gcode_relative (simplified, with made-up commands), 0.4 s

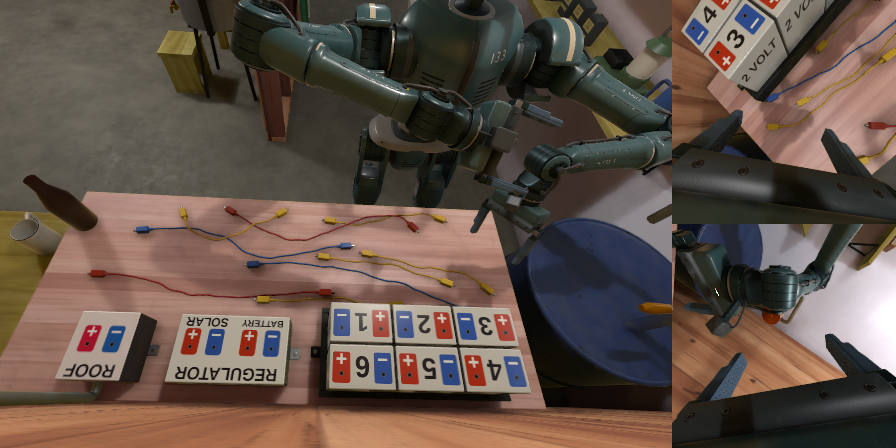R 397 62 456, 14 96 -24, -67 27 69, 110. L 438 114 206, 44 -15 -89, -81 -48 -32, 110. Base. Camera 764 -301 836, -49 4 -87, -2 100 6

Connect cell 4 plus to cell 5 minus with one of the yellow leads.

T1 G91 G1 X94.3 Y-57.1 Z-46.3 A0.4 B35.4 C-39.0 S110.0
T2 G91 G1 X0.1 Y0.0 Z0.3
